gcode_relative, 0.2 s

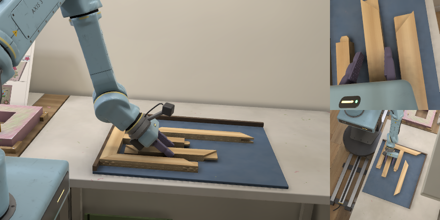R 390 388 28, 77 1 -64, 2 -100 1, 47. Camera 393 -577 483, -2 94 -33, 100 4 5

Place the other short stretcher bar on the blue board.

G91 G1 X0.7 Y1.4 Z-1.9
